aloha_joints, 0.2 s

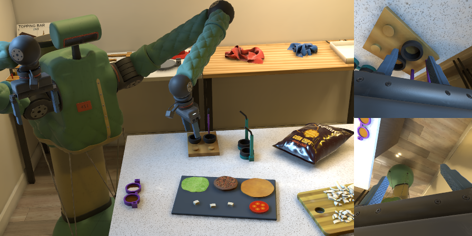R joints 153 58 -126 103 -56 103 -141, 635 -405 325, 0 0 -100, 0 -100 0, 110. L joints 133 37 -126 118 -69 80 -30, 661 174 65, 2 20 -98, -99 11 0, 61. Torso joints 497. Base. Camera 1963 -821 936, -73 52 -44, 60 80 -6
[2.321, 0.654, -2.202, 2.052, -1.207, 1.400, -0.523, 0.55, 2.679, 1.009, -2.208, 1.806, -0.982, 1.791, -2.462, 1.00, 0.497, 0.000, 0.000, 0.000]

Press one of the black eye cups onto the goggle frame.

[2.320, 0.662, -2.207, 2.050, -1.215, 1.403, -0.532, 0.55, 2.680, 1.009, -2.208, 1.806, -0.983, 1.791, -2.462, 1.00, 0.497, 0.000, 0.000, 0.000]
